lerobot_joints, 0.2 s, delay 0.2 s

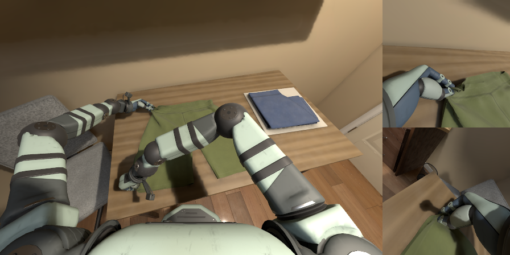R joints 93 -17 69 96 32 7 -79, 253 232 794, 0 -1 -100, -17 99 -1, 0, tips 11 31 105, 18 41 105, 4 41 106, -11 38 102. L joints 87 40 53 57 -4 -30 0, 660 216 826, -1 -88 -47, -93 -17 33, 0, tips 9 -33 105, 18 -40 105, 3 -43 107, -10 -38 102. Torso joints 680. Base. Head 0 55. Camera 127 2 1402, 57 0 -82, 0 -100 0
{"right_j1.pos": 92.8, "right_j2.pos": -16.9, "right_j3.pos": 68.7, "right_j4.pos": 95.8, "right_j5.pos": 32.2, "right_j6.pos": 7.3, "right_j7.pos": -79.5, "right_grip.pos": 0, "right_thumb_x.pos": 11.3, "right_thumb_y.pos": 31.0, "right_thumb_z.pos": 104.8, "right_index_x.pos": 18.3, "right_index_y.pos": 41.1, "right_index_z.pos": 105.2, "right_middle_x.pos": 4.3, "right_middle_y.pos": 41.2, "right_middle_z.pos": 106.4, "right_ring_x.pos": -10.6, "right_ring_y.pos": 37.9, "right_ring_z.pos": 101.8, "left_j1.pos": 86.9, "left_j2.pos": 40.0, "left_j3.pos": 53.3, "left_j4.pos": 57.0, "left_j5.pos": -4.2, "left_j6.pos": -29.6, "left_j7.pos": 0.2, "left_grip.pos": 0, "left_thumb_x.pos": 9.1, "left_thumb_y.pos": -32.7, "left_thumb_z.pos": 104.7, "left_index_x.pos": 18.2, "left_index_y.pos": -40.2, "left_index_z.pos": 104.9, "left_middle_x.pos": 3.1, "left_middle_y.pos": -43.4, "left_middle_z.pos": 107.0, "left_ring_x.pos": -10.5, "left_ring_y.pos": -37.7, "left_ring_z.pos": 101.7, "t1.pos": 679.9, "forward.pos": 0.0, "left.pos": 0.0, "turn_left.pos": 0.0, "pan.pos": 0.1, "tilt.pos": 55.0}

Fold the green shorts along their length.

{"right_j1.pos": 93.3, "right_j2.pos": -16.5, "right_j3.pos": 69.0, "right_j4.pos": 96.5, "right_j5.pos": 32.4, "right_j6.pos": 7.2, "right_j7.pos": -79.1, "right_grip.pos": 0, "right_thumb_x.pos": 16.8, "right_thumb_y.pos": 64.1, "right_thumb_z.pos": 87.2, "right_index_x.pos": 14.9, "right_index_y.pos": 22.4, "right_index_z.pos": 95.6, "right_middle_x.pos": 4.9, "right_middle_y.pos": 28.2, "right_middle_z.pos": 99.4, "right_ring_x.pos": -10.6, "right_ring_y.pos": 38.1, "right_ring_z.pos": 101.8, "left_j1.pos": 87.1, "left_j2.pos": 40.0, "left_j3.pos": 53.2, "left_j4.pos": 57.0, "left_j5.pos": -4.0, "left_j6.pos": -29.7, "left_j7.pos": 0.3, "left_grip.pos": 0, "left_thumb_x.pos": 17.4, "left_thumb_y.pos": -65.6, "left_thumb_z.pos": 86.9, "left_index_x.pos": 15.2, "left_index_y.pos": -20.5, "left_index_z.pos": 94.6, "left_middle_x.pos": 4.4, "left_middle_y.pos": -30.5, "left_middle_z.pos": 99.5, "left_ring_x.pos": -10.4, "left_ring_y.pos": -38.7, "left_ring_z.pos": 102.5, "t1.pos": 679.9, "forward.pos": 0.0, "left.pos": 0.1, "turn_left.pos": 0.0, "pan.pos": 0.1, "tilt.pos": 55.0}
